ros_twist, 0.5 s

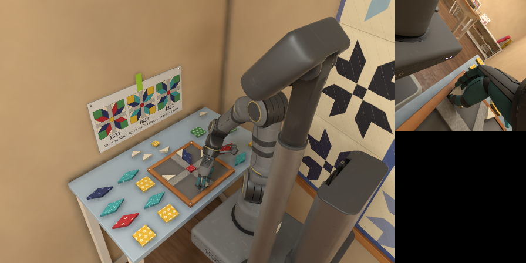R 270 20 858, 0 0 -100, -23 97 0, 22, tips 12 21 104, 18 54 105, 3 59 106. Base. Camera -220 557 1691, 55 -55 -63, -70 -72 1

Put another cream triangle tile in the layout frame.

twist: {linear: {x: 0.000, y: 0.000, z: -0.012}, angular: {x: 0.00, y: 0.00, z: 0.00}}
gripper: {position: 0.007}
thumb: {thumb_x: 0.000, thumb_y: 0.000, thumb_z: 0.000}
index: {index_x: 0.000, index_y: 0.000, index_z: 0.000}
middle: {middle_x: 0.000, middle_y: 0.000, middle_z: 0.000}
cmd_vel: {linear: {x: 0.000, y: 0.000}, angular: {z: 0.000}}
